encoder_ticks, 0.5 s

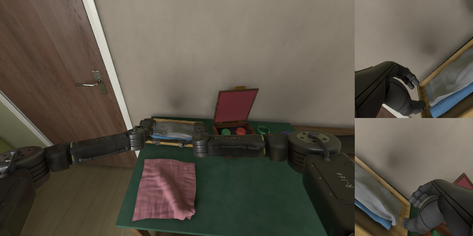R joints 76 30 -105 99 6 -73 104, 612 -96 89, 45 -6 -89, 89 -10 45, 30, tips 13 18 104, 20 61 105, 5 61 106, -9 34 55, -18 33 50. L joints 67 40 -92 96 2 -51 88, 638 129 91, 45 -4 -89, -89 9 -45, 30, tips 13 -18 104, 20 -61 105, 5 -61 106, -8 -34 55, -18 -33 50. Torso joints 707. Base. Head 0 41. Camera 139 0 606, 75 0 -66, 0 -100 0
2910,2395,850,3175,2112,1221,3228,30,13,18,104,20,61,105,5,61,106,-9,34,55,-18,33,50,2813,2500,999,3142,2073,1466,3047,30,13,-18,104,20,-61,105,5,-61,106,-8,-34,55,-18,-33,50,707,0,0,2048,2047,2516

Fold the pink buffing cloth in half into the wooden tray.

3002,2441,904,3192,2452,1256,3050,31,13,18,104,19,61,105,6,62,106,-9,34,55,-18,33,50,2961,2515,969,3130,2498,1435,2807,30,13,-18,104,20,-60,105,6,-62,106,-8,-34,55,-18,-33,49,707,0,0,2048,2047,2516
